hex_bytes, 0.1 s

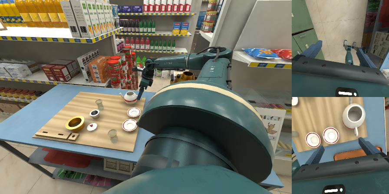R -34 420 587, -32 95 5, 16 0 99, 110. L -545 250 -223, 0 100 0, 45 0 89, 110. Base. Head -63 38. Camera 1383, 0 62 79, 100 0 0

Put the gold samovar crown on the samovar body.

8D775C8CE7FE832806000800800800800800800000800800800800800
